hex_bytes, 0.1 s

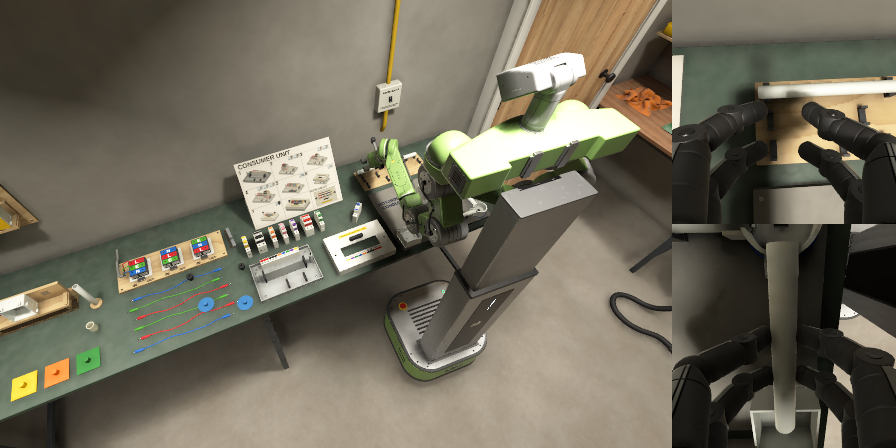R 401 1243 930, 0 100 0, 41 0 -91, 14, tips 18 -15 146, 18 16 146, -18 15 146, -18 -15 146. L 151 1181 1216, -18 83 53, 94 0 33, 26, tips 19 21 146, 18 -21 146, -18 -21 146, -18 21 147. Base. Camera 2161, -1 80 60, 100 1 0

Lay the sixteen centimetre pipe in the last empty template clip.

802802870800800800FFF800800800800800800800800800800800800800800800800800800CB5800800800800800800800800800800800800800800800
